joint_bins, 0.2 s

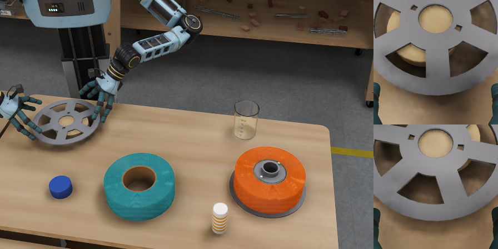R joints 35 28 -27 87 -100 93 -157, 497 -102 57, -9 68 -73, 99 13 0, 112, tips 19 -73 127, 19 74 127, -19 73 127, -19 -73 127. L joints 30 52 -44 120 -108 59 -111, 448 81 59, 25 -63 -73, -93 -37 0, 112, tips 19 73 127, 19 -73 127, -19 -73 127, -19 73 127. Torso joints 832. Base. Camera 1679 304 1089, -73 6 -68, 9 100 -1

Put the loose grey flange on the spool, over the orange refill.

127 127 127 126 127 126 126 255 128 128 128 128 128 128 128 128 128 128 128 128 127 126 126 125 126 126 126 255 128 128 128 128 128 128 128 128 128 128 128 128 128 128 128 128
